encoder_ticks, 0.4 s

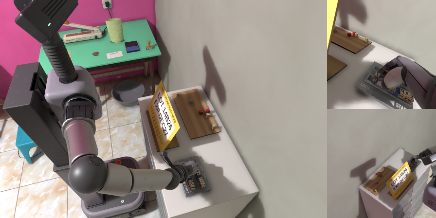R joints 164 65 -24 111 17 -15 -63, 435 -297 55, 1 52 -86, 100 0 1, 5, tips 13 27 104, 14 50 105, 5 38 53, -8 36 47. Torso joints 813. Base. Camera 264 -672 899, 14 63 -76, 97 -23 -2
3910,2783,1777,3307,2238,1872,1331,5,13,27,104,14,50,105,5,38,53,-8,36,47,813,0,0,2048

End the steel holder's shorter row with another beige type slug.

3881,2808,1797,3294,2227,1880,1322,0,14,35,102,15,41,102,5,38,53,-8,36,47,813,0,0,2048
